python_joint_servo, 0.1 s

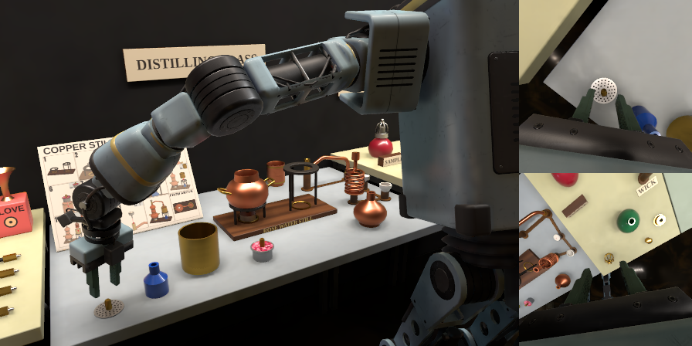R joints 106 38 -70 98 -87 110 -120, 483 -203 1127, 0 0 -100, 0 -100 0, 50. L joints 113 120 -136 62 112 -43 -16, 4 815 800, 12 14 -98, 76 -65 0, 38. Torso joints 481. Base. Camera -722 576 1257, 94 -12 -31, -13 -99 -4
right.servo_j([1.844, 0.671, -1.218, 1.704, -1.525, 1.918, -2.100])
right.gripper.move(0.050)
left.servo_j([1.965, 2.093, -2.382, 1.088, 1.961, -0.743, -0.273])
left.gripper.move(0.038)
torso.move(0.481)
base.move(0.000, 0.000, 0.000)

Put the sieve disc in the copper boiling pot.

left.servo_j([1.976, 2.089, -2.396, 1.077, 1.961, -0.739, -0.276])
